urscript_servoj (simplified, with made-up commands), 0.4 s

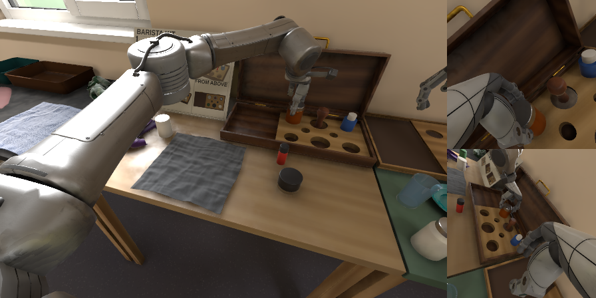R joints 73 75 -48 78 -74 75 158, 659 -329 194, 0 0 -100, 73 68 0, 52, tips 13 16 134, 26 84 135, 7 85 136, -11 43 71. L joints 95 27 -74 53 -107 65 -139, 794 -33 77, 0 0 -100, -99 15 1, 46, tips 13 -19 134, 26 -81 136, 7 -81 136, -11 -46 60. Torso joints 524. Base. Head 17 41. Camera 137 23 430, 71 22 -66, 29 -96 0
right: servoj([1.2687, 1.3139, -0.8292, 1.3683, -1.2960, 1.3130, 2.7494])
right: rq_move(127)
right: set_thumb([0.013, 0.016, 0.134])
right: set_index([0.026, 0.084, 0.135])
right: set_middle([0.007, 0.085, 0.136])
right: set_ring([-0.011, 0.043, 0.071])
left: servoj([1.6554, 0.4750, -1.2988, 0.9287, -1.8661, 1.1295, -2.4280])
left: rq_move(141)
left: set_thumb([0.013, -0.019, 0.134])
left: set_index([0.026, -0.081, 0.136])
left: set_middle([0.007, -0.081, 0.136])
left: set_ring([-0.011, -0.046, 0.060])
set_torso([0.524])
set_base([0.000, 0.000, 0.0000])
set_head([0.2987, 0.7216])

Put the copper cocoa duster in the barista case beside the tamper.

right: set_thumb([0.013, 0.017, 0.134])
left: servoj([1.6460, 0.4732, -1.3038, 0.9330, -1.8728, 1.1201, -2.4204])
left: rq_move(178)
left: set_thumb([0.015, -0.043, 0.129])
left: set_index([0.024, -0.068, 0.133])
left: set_middle([0.006, -0.069, 0.133])
set_base([0.000, 0.000, -0.0002])
